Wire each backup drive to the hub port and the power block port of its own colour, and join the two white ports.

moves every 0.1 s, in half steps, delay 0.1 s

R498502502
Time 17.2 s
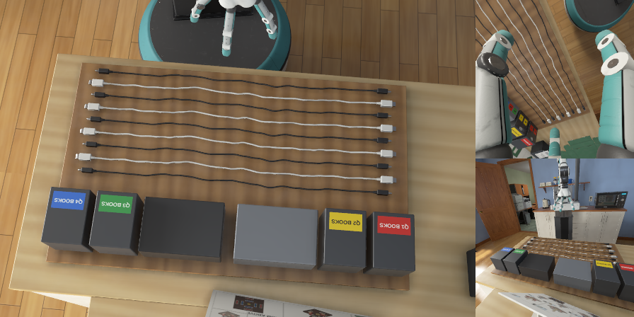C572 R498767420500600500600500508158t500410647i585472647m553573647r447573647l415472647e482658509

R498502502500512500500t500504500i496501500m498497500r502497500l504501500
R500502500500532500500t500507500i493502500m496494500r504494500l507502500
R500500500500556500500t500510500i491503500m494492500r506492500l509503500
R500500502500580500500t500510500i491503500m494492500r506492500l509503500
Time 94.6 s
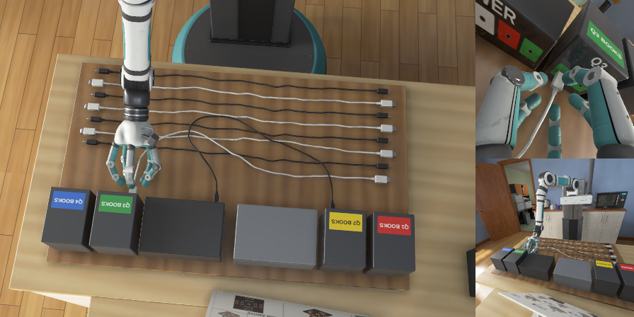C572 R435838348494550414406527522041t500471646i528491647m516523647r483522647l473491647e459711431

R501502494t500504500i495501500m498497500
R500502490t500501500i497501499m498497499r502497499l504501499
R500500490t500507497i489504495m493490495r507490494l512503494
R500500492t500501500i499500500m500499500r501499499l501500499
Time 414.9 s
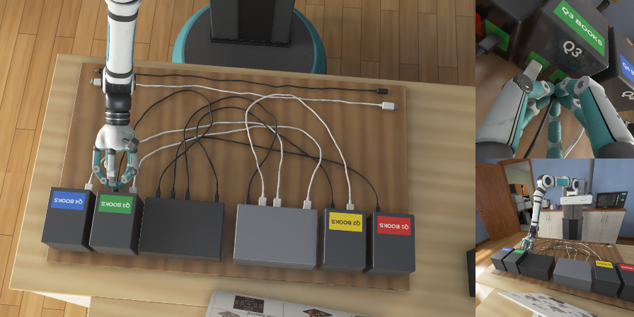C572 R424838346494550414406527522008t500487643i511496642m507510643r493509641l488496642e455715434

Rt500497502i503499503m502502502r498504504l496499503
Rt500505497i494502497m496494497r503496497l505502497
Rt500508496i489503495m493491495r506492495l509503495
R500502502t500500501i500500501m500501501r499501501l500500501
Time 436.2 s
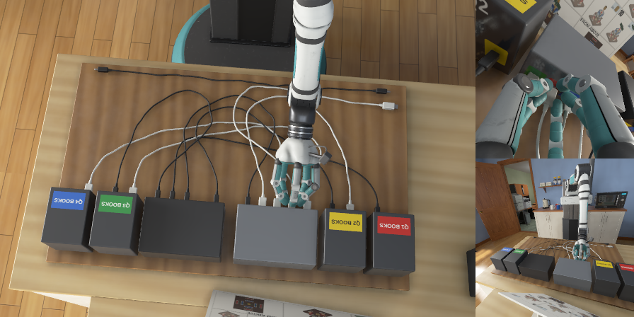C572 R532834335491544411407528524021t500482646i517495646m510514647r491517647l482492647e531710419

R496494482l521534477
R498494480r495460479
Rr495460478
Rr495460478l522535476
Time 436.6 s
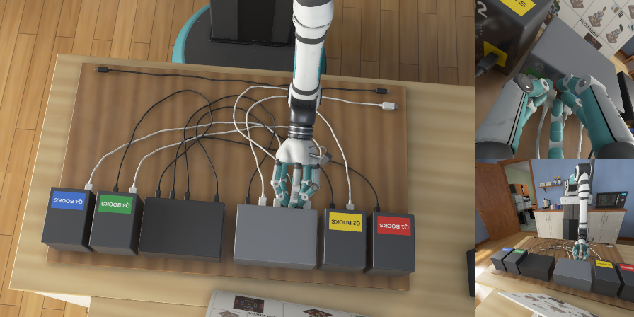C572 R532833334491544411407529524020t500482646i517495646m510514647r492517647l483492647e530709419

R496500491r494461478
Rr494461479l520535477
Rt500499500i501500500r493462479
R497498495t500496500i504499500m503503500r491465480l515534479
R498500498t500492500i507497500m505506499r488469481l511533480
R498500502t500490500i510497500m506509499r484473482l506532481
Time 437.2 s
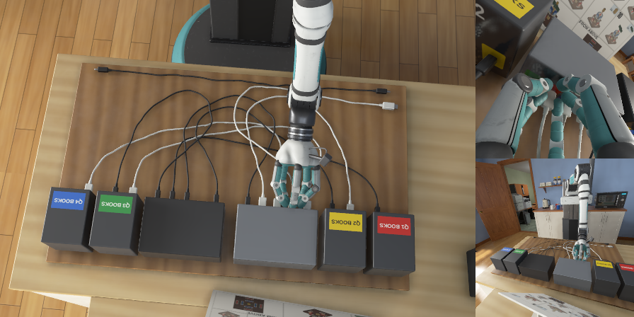C572 R532834334491544411407529524021t500481646i518495646m511515647r493516646l484491646e530709419

R499500504498502500500t500491500i512496501m506509500r482475484l503531483
R498502509t500494500i513496502r482476486l502530484
R499504513502500500500i513496503r483476488l502529486
R499506513504498499500i510496502r485475488l505527487
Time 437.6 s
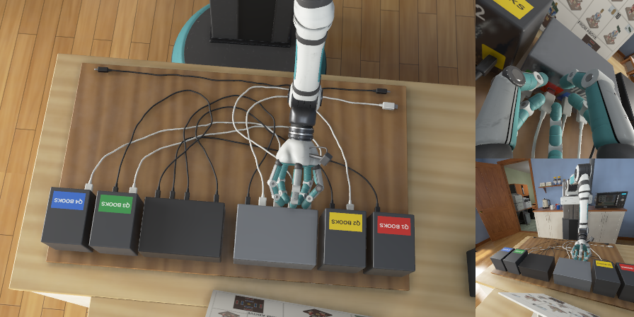C572 R532834334490543410407529524041t500470646i526492645m517524646r486521644l476494644e531710419

R499506513504498501500r486475489l509526487
R499508515504496501500i502499501r484479492l516518488
R500510518506496499500i497501500r484494501l520510489
R498512519508496498500i495502499r491507508l515499495
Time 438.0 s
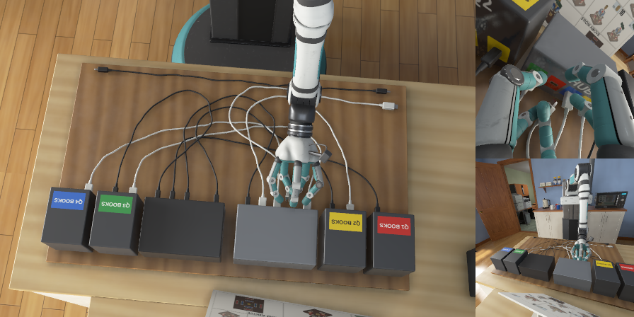C572 R532835337492545411407528523041t500469646i535488647m518525647r477498632l465513642e531709419

R499512516506496501500r499521513l507484503
R501510512r502524513l505480505
R500508508502500500500r501523511l504482503
R499504506r501513504
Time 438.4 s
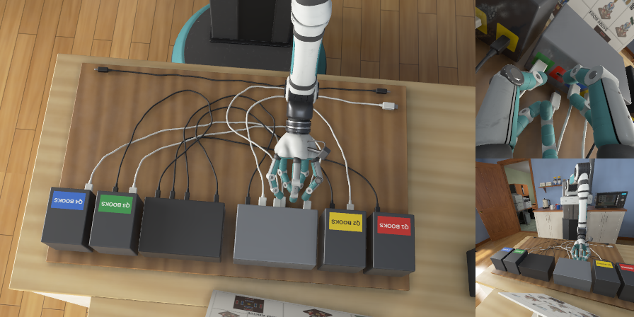C572 R532837340494549413406527522041t500469646i530490646m519525647r480511642l469500645e530708419

Rr502507501
Ri499500500
hold
hold
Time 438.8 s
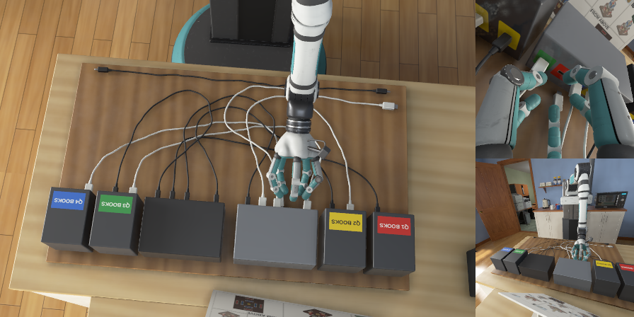C572 R532838341494550413406527522046t500469646i530490646m518525647r481524646l471491646e530708419

R499498513502500500500m500499500
R499492525506500499500t500504500i497501500m498497500r502497500l503501500
R498488537510500500500t500505500i496502500m497496500l504501500
R495486544514500499500r502497500
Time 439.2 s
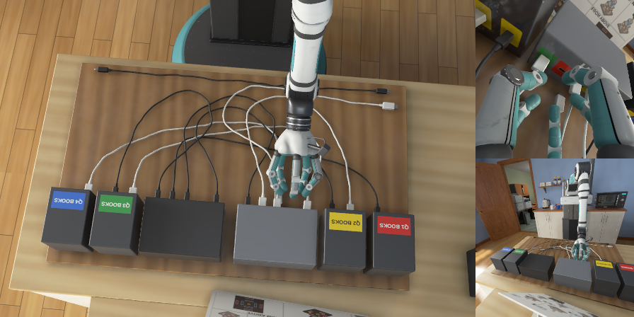C572 R532837343494551414406527523045t500470646i529490646m518525647r482525646l471491646e530706419

R490484551516500499500t500502499i497501499m498497499r502498499l503500499
R487484552518500498500t500505498i492502497m495493497r505494497l507502497
R485488546516500499500t500500501i499500500m499500500r501499500l501500500
R488490539512500499500t500502500i498501500m498498499r501498500l502501500
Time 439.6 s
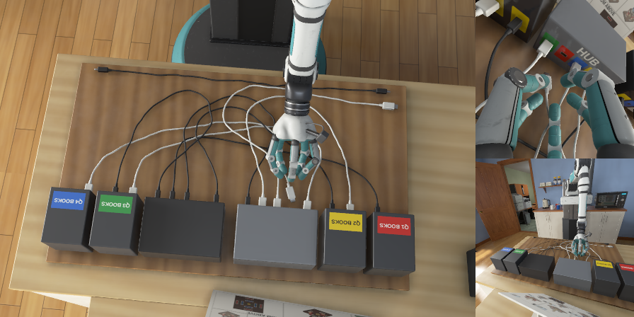C572 R531834353494561421407525526034t500475646i524492645m515520646r485521645l476492645e530696422

R490492531508500500500t500505498i494502498m496494497r503495498l506502498
R492494520506500501500t500499500i502499501m502502501r499501501l498499501
R496498511l497499502
R499500504
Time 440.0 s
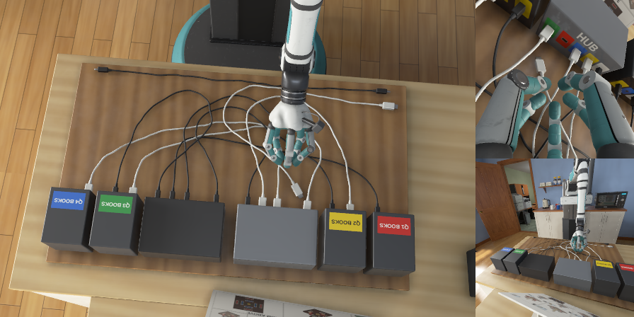C572 R529832360494566425407523527026t500478645i520493644m512516644r487517644l480493644e528691423

hold
hold
R502500491500486500500t500496500i504499500m502503500r497504500l496499500
R504500483502474500500t500493500i507498500m504506500r496506500l493498500
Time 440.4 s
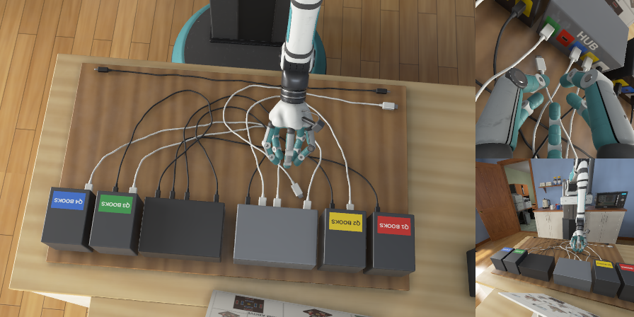C572 R529832360495567426406523526036t500474646i525492646m515521646r485521646l476492647e528690423

R504500479502468498500
R504500479502466498500
R504500481502464500500
R504502481502464500500
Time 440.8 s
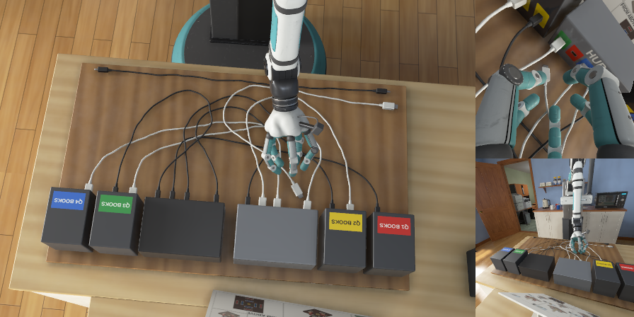C572 R531832355513568428403523504049t500468646i531490646m519526646r481526646l469490647e521690422

R506502478502466500500
R506502480502466500500
R506504478502470500500
R506510478502474500500
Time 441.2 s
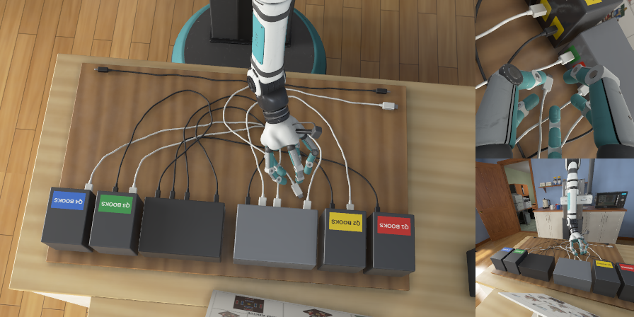C572 R533832351530569434405523480049t500468646i531490646m519527646r481526646l469490647e513692421

R508520480500484500500
R509532484
R509538486
R508538488
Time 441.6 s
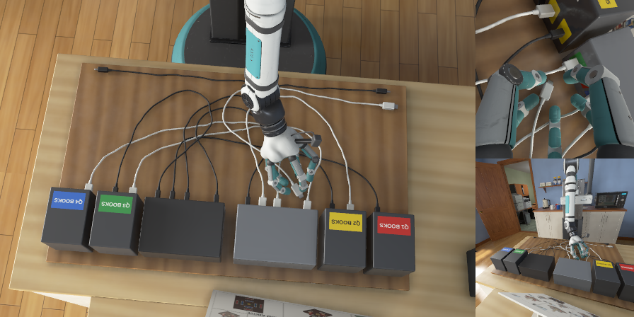C572 R535837347536569438407523471049t500468646i531490646m519527646r481526646l469490647e511697419

R505530493r499500501
R503522497
Rr496501501
hold
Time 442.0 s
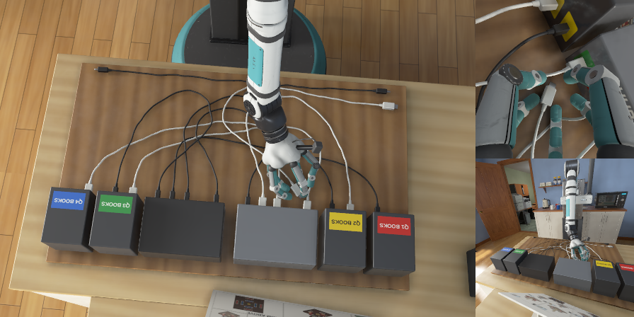C572 R536842345536569437407522471047t500468646i531490646m519525646r484526646l471490646e512703417

R500510500t500499501r494501501l497500501
Rm501502501r493502502
Rl496500501
R502506500t500499500m501503501r492502502
R502502500l495500501
R502504502t500499500m502503501r492502501
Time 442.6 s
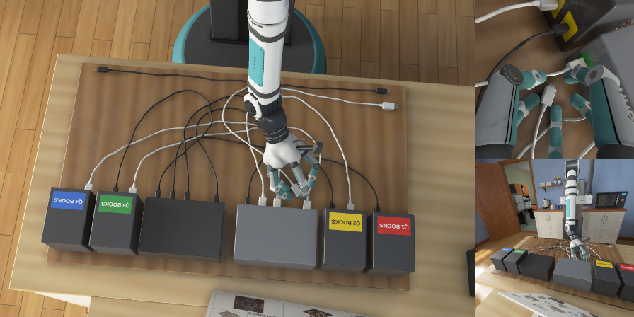C572 R536842345536569437407522471048t500467647i531490646m518526646r483526646l470490646e512703417

R502508502r492502501
R502510502m502503501r492501501l497500501
R500512502
R500512502
Rm502503501
Rr492500501
Rr491500501l496499502
Rt500502500i499500500m500501501r496498501l499500501
R500516502t500505500i496501500m497497500r501495500l503501501
R500520502t500508500i492503500m495494500r503493500l507502500
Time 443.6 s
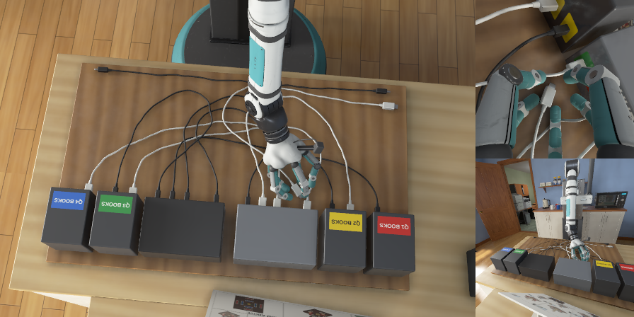C572 R536841345536569437407522471049t500467647i531490646m519526647r482527647l470490646e512703417

R502520502t500510500i490503500m493492500r504491500l508504501
R502518502t500511500i489504500m493490500r503491501l508504501
R502516502t500503499i497501499m498496499r498496500l501503500
Rt500507497i492503496m495492496r500491497l506505497
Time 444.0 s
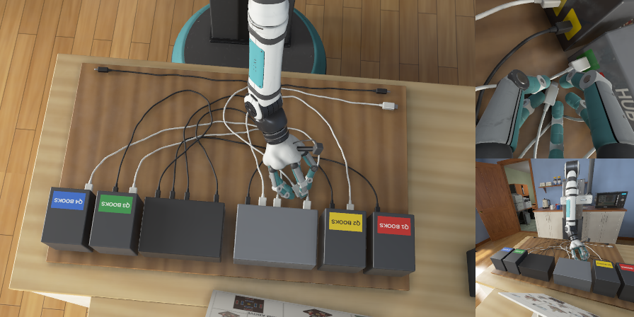C572 R536843345536569438407522471028t500478647i522493647m513518647r492520646l481491646e512704417

R502510500t500510495i487504493m492489493r502486494l511507494
Ri487504494m492489494r502486495l511508494
hold
Ri496502498m497497497
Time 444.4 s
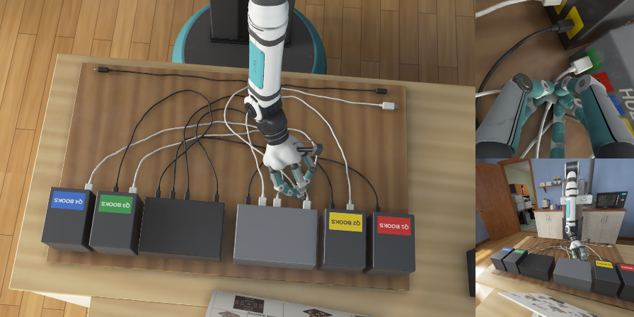C572 R536844345536569438407522471012t500486643i511496642m507508642r497517644l486490644e512705417

Rl508509495
Rm497497497
hold
hold
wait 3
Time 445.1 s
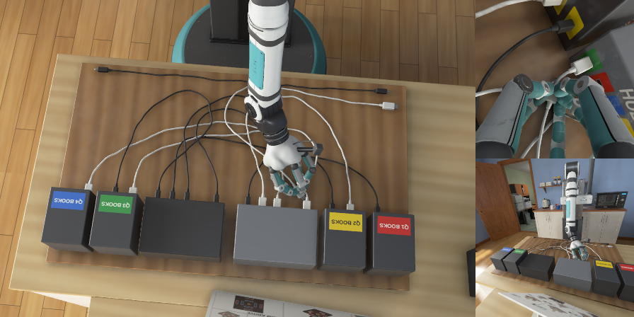C572 R536844345536569438407522471011t500487643i510496641m507508642r498517644l487490644e512705417

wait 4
Rt500503499
hold
Rm496496498
Rt500504498r499488495l508509495
hold
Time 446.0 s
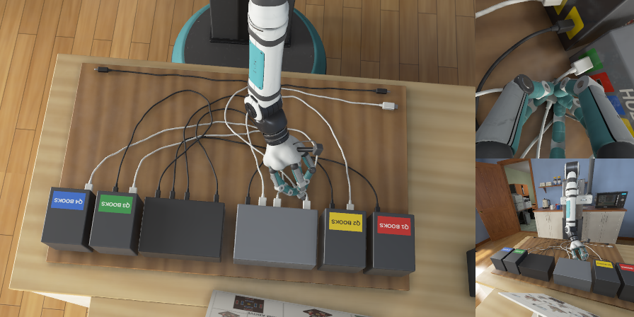C572 R536844345536569438407522471011t500487644i510496641m507508642r498517644l487490644e512705417

Ri496502498m496496497
Rl509509495
hold
R499504504
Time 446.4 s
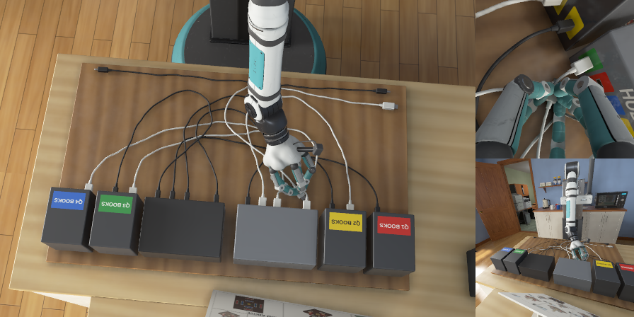C572 R536844345536569438407522471011t500487644i510496642m507508643r498516644l487490644e512705417

R494496511r500487495
R490488519500504500500
R488484521500514498500
R492482518497522497500t500504498i496502498
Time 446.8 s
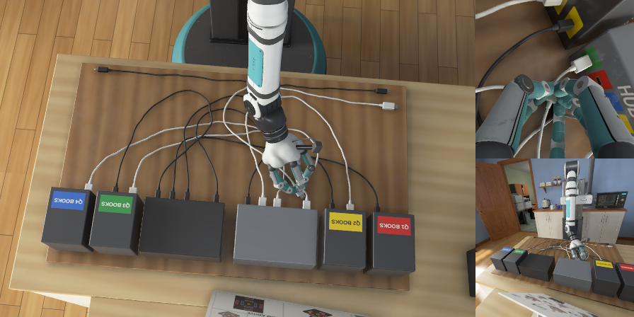C572 R535843347535569437407522472011t500488643i510496642m507508643r497516644l487489645e512703417

R493482514495530497500
R495482507493532497500
R497490505496520499500t500494504i507498505m504506504r494499503l497503502
Rt500494503r492498503
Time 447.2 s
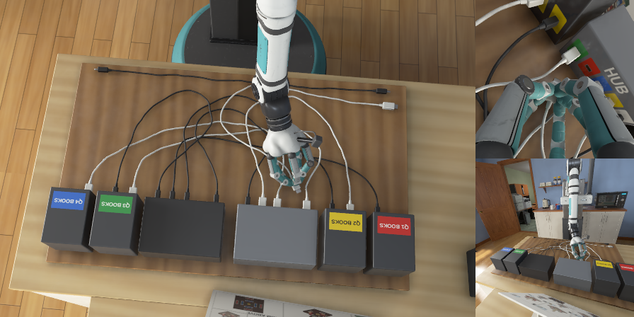C572 R533839349524567429403524490010t500488643i510496642m507508643r497517644l487489645e516699418

R498502500500502500500r492497502l497504501
Rl499506500
Rr495494499
Rl502508499
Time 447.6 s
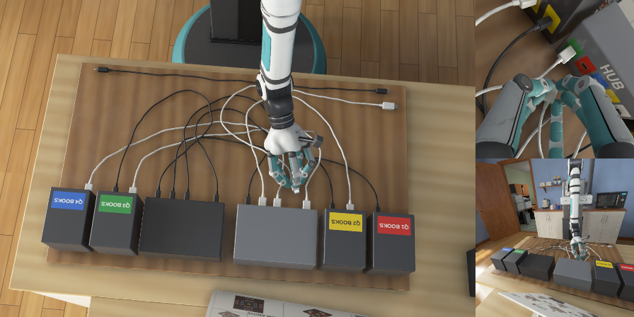C572 R533839349521566428403524493021t500482646i516494647m510514646r490518648l481489648e517699419

Rr496492498l503509498
Rl504510497
Rr498491497l505510496
R498498502498502500500r498489497l506511496
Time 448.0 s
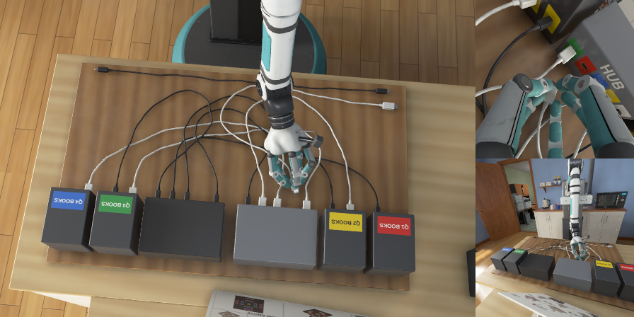C572 R533839349521566428403524493022t500482646i516494647m510514646r488519648l480490649e517699419

R496488501496510501500r499488496l506511495
R496480499492520502500l506512495
R499476494486528503500r499487495l507512495
R501480487484532503500r500486495l507513495
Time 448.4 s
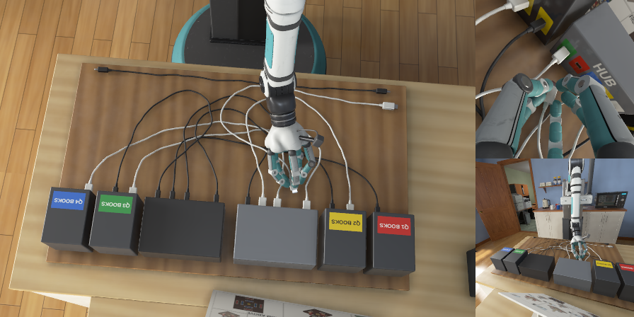C572 R532836348516564425403523500023t500482646i516494647m511514646r488519649l481491648e520698419

R502486481485534505500r500485494
R501494477487532505500r500484494l508514494
R501500477491522504500r500483494l508515494
R500504480495512503500r500483493l509515493
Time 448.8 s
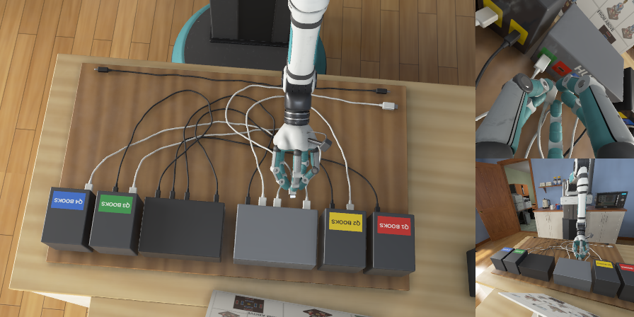C572 R532833344495556417404522520022t500482646i516494647m511514646r489519648l481491648e529700421

R497504488r500482493l509516493
R499502496500502500500l510517492
Rr499481492
Rr499480492l510518492
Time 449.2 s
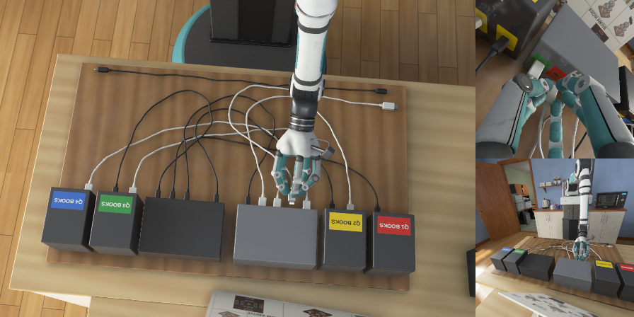C572 R532833341490554417405521525022t500482646i516494647m511514646r490518648l481491648e531702420

R498500502l510518492
Rr499479491l511519492
R498502500r499478491l511519491
R500504492499502496500l511520491
R499506484499504494500r499477490
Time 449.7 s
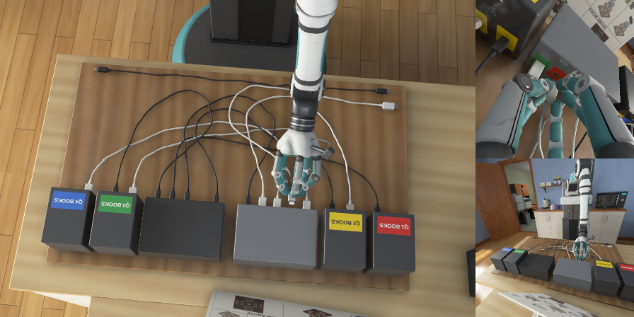C572 R532833341490554417405521525021t500482646i516494647m511514646r490518648l482491647e531702420

R499504484499504496500r498476490l512521490
R497502488500502498500r498476489
R498500492r498475489l512522489
R498500492
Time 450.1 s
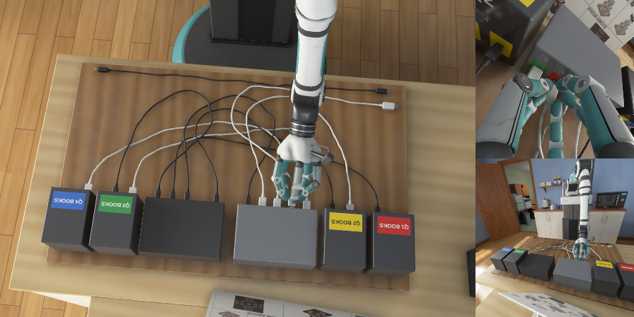C572 R532834338489554417407523527021t500482646i516494647m511514646r490518648l482491647e531704420

R499502494r498474488l513523489
R497502497
R497500497r498473487l513524488
hold
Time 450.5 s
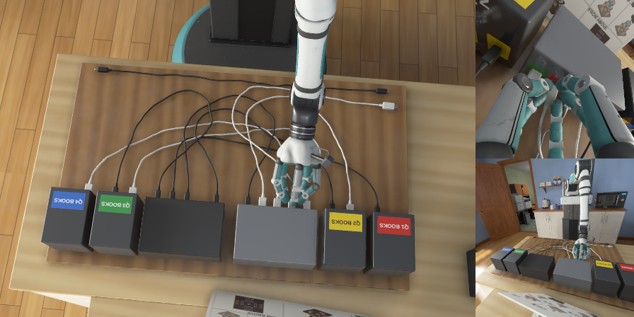C572 R532834336489554417407524527021t500482646i516494647m511514646r491518647l482492648e531704420

R499500496r497472487l514525487
Rr497472487
Rr497471487
R497498497l515526486
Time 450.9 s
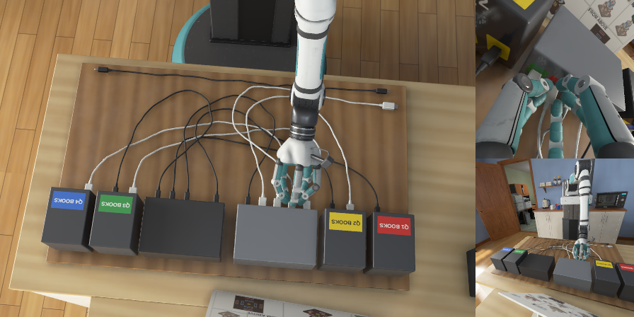C572 R532834336489554417407524527021t500482646i516494647m511514646r491517647l482491648e531704420

Rr496470486
Rl515527485
Rl516527485
Rr496469485l516528484
hold
Rr495468485l517529484
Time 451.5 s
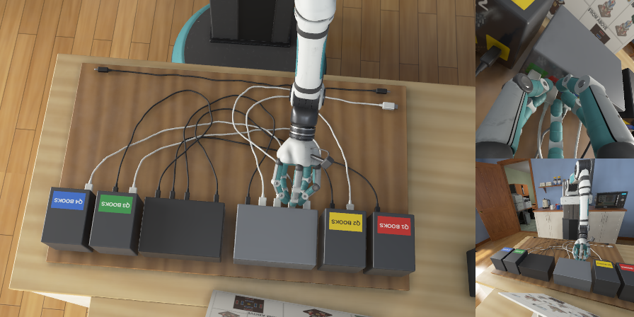C572 R532834336490555417407524527021t500482646i516494647m511514646r491517647l482492648e530704420

Rr495468484l517529483
Rr495467484
Rl517530482
Rr495466483l518530482
hold
Rl518531481
Rr495465482
Rr494465482l519532480
Rr494464481
hold
Rl519533479
Rr494463480l520533479
Rl520533478
Rl520534478
Rr493462479
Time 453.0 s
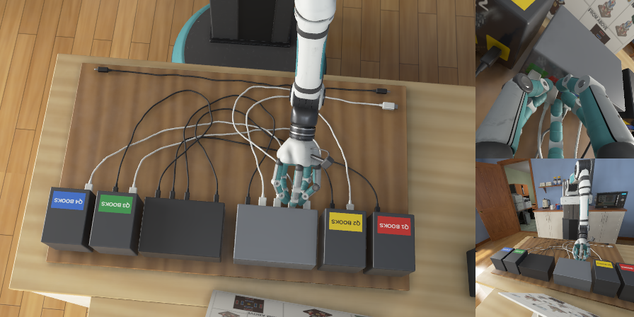C572 R532834336490555417407524527021t500482646i516494647m511514646r491517647l482492647e530704420

R497500497496500501500r494462479
R497500497494500499500l520534477
R497500495492500500500l521535477
R497500495488502501500
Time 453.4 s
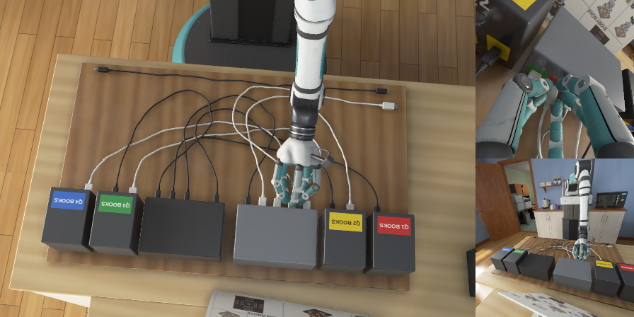C572 R532834336490553416407524526021t500482646i516494647m511514646r491517647l482492647e530705420

R498500492488502501500
R498500492488500501500r494461478
R496498491490500500500r495461478l521535477
hold
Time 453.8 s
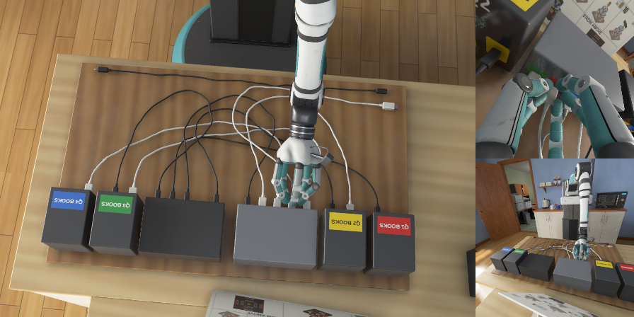C572 R532834336489547413407525525021t500482646i516494647m511514646r491517647l483492647e531708419

hold
hold
R497498488496500501500
R497498488494500501500r495461477l522535476
R497498488492500502500
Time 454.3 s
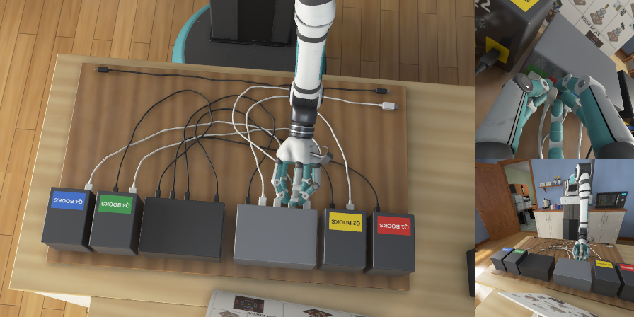C572 R532834336490546412407526524020t500482646i516494647m511514646r491517647l483491647e531709419

R497498488492502500500r496460477
R499498486492502500500
hold
R497496486494500501500
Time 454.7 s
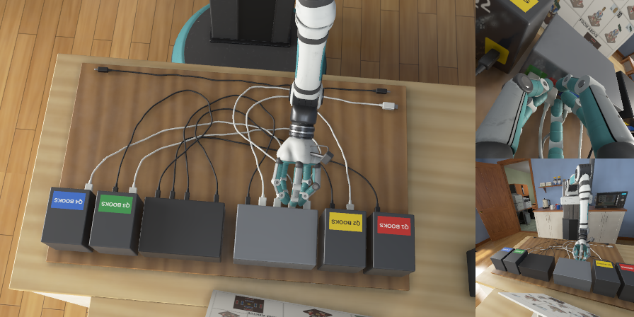C572 R532835336489543410407526524020t500482646i516494647m511514646r492517647l484491646e532710419

hold
hold
R499496484l522535476
hold
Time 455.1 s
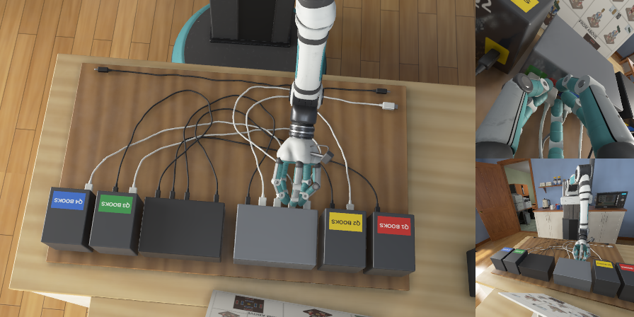C572 R532834336489542410406526524020t500482646i516494647m511514646r492517647l484491646e532711419

R498496482r496460477
hold
R498496482
hold
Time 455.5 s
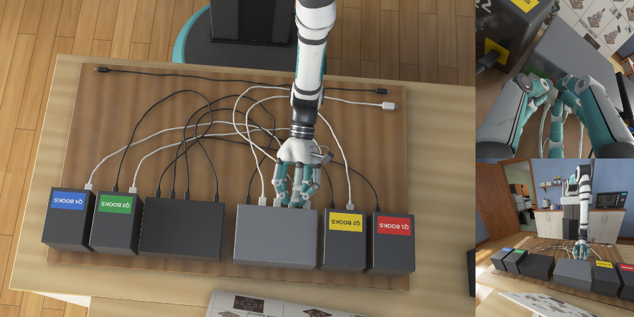C572 R532835335489543410406526524020t500482646i516494647m511514646r492517646l485491646e532711419

Rl521535477
hold
R496496482496500499500r496459477
hold
R496498480
R497498478
Rr496460477l520535478
